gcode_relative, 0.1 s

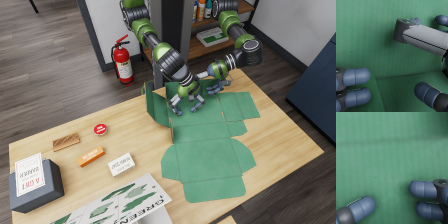R 548 -40 843, 35 -7 -93, -3 -100 6, 36, tips 0 -25 125, 12 25 129, -12 31 127. L 475 39 890, 9 -47 -88, -2 -88 47, 44, tips 0 31 130, 12 -30 131, -12 -29 130. Base. Camera 991 -194 1517, -56 10 -82, 15 99 1

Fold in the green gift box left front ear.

T1 G91 G1 X0.0 Y0.0 Z0.0 A0.0 B0.0 C0.0 S32.9
T1 M100 (thumb) 0.0 -1.0 0.4
T2 G91 G1 X0.0 Y0.0 Z0.0 A0.0 B0.0 C0.0 S43.8
